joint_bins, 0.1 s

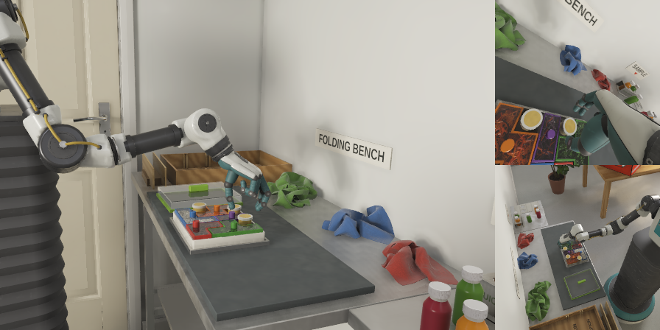R joints 17 22 84 4 -68 28, 525 -432 96, 0 -1 -100, 87 -48 0, 49, tips 15 15 124, 24 79 126, 6 79 126, -10 41 60, -22 40 54. Torso joints 434. Base. Camera -13 -1327 421, 51 84 -21, 86 -51 3

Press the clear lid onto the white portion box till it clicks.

127 126 134 136 127 111 129 128 128 128 128 128 128 128 128 128 128 129 129 128 128 128 128 128 128 128
